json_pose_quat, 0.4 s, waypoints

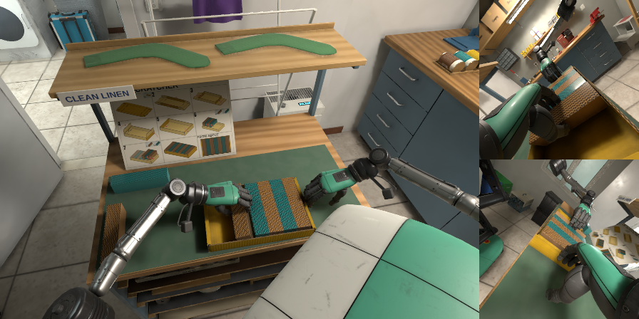R 439 -285 908, 4 20 -98, 14 97 20, 64, tips 15 7 125, 21 86 125, 4 86 125, -13 87 122, -28 89 109. L 480 -23 923, 0 -42 -91, 16 90 -41, 37, tips 15 -18 125, 20 -70 125, 4 -70 126, -12 -71 122, -28 -67 109. Base. Camera 59 113 1643, 64 -21 -74, -30 -95 1
{"right": {"position": [0.439, -0.285, 0.908], "rotation": [0.014, 0.071, 0.992, 0.101], "gripper": 0.064, "thumb": [0.015, 0.007, 0.125], "index": [0.021, 0.086, 0.125], "middle": [0.004, 0.086, 0.125], "ring": [-0.013, 0.087, 0.122], "little": [-0.028, 0.089, 0.109]}, "left": {"position": [0.480, -0.023, 0.923], "rotation": [0.018, 0.079, 0.974, -0.213], "gripper": 0.037, "thumb": [0.015, -0.018, 0.125], "index": [0.020, -0.070, 0.125], "middle": [0.004, -0.070, 0.126], "ring": [-0.012, -0.071, 0.122], "little": [-0.028, -0.067, 0.109]}, "base": [0.000, 0.000, 0.000]}

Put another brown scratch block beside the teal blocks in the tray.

{"right": {"position": [0.440, -0.285, 0.907], "little": [-0.027, 0.088, 0.109]}, "left": {"position": [0.480, -0.021, 0.922], "rotation": [0.017, 0.079, 0.974, -0.213], "gripper": 0.036, "thumb": [0.014, -0.018, 0.125], "index": [0.020, -0.071, 0.125], "middle": [0.004, -0.071, 0.126]}}
